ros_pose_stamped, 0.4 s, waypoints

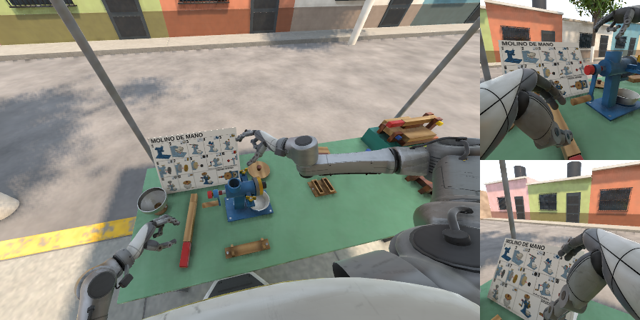R 566 -122 302, 17 67 -72, 93 13 34, 93, tips 10 -4 134, 25 105 135, 7 106 136, -10 43 71. L 369 191 122, 16 -68 -72, -93 14 -34, 46, tips 13 -19 134, 26 -82 136, 7 -82 135, -11 -44 71. Base. Head -12 49. Camera 129 -16 760, 64 -13 -75, -20 -98 0
right_pose: {position: {x: 0.5663, y: -0.1219, z: 0.3023}, orientation: {x: -0.564, y: -0.736, z: -0.344, w: 0.148}}
right_gripper: {position: 0.0932}
right_thumb: {thumb_x: 0.0097, thumb_y: -0.0037, thumb_z: 0.1337}
right_index: {index_x: 0.0255, index_y: 0.1055, index_z: 0.1354}
right_middle: {middle_x: 0.0070, middle_y: 0.1059, middle_z: 0.1356}
right_ring: {ring_x: -0.0105, ring_y: 0.0433, ring_z: 0.0710}
left_pose: {position: {x: 0.3685, y: 0.1915, z: 0.1217}, orientation: {x: 0.558, y: -0.740, z: 0.345, w: 0.151}}
left_gripper: {position: 0.0461}
left_thumb: {thumb_x: 0.0134, thumb_y: -0.0194, thumb_z: 0.1344}
left_index: {index_x: 0.0261, index_y: -0.0816, index_z: 0.1357}
left_middle: {middle_x: 0.0071, middle_y: -0.0818, middle_z: 0.1353}
left_ring: {ring_x: -0.0106, ring_y: -0.0438, ring_z: 0.0712}
base: {forward: 0.0000, left: 0.0000, turn_left: 0.000}
head: {pan: -0.201, tilt: 0.852}

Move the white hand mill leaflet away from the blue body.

right_pose: {position: {x: 0.5904, y: -0.0493, z: 0.3292}, orientation: {x: -0.585, y: -0.746, z: -0.289, w: 0.134}}
right_gripper: {position: 0.0682}
right_thumb: {thumb_x: 0.0123, thumb_y: 0.0104, thumb_z: 0.1338}
right_index: {index_x: 0.0254, index_y: 0.0912, index_z: 0.1354}
right_middle: {middle_x: 0.0070, middle_y: 0.0923, middle_z: 0.1356}
right_ring: {ring_x: -0.0105, ring_y: 0.0433, ring_z: 0.0711}
left_pose: {position: {x: 0.3684, y: 0.1909, z: 0.1220}, orientation: {x: 0.558, y: -0.740, z: 0.345, w: 0.150}}
left_gripper: {position: 0.0460}
left_thumb: {thumb_x: 0.0133, thumb_y: -0.0197, thumb_z: 0.1338}
left_index: {index_x: 0.0256, index_y: -0.0819, index_z: 0.1354}
left_middle: {middle_x: 0.0069, middle_y: -0.0824, middle_z: 0.1357}
left_ring: {ring_x: -0.0107, ring_y: -0.0440, ring_z: 0.0708}
base: {forward: 0.0000, left: 0.0002, turn_left: 0.000}
head: {pan: -0.200, tilt: 0.853}
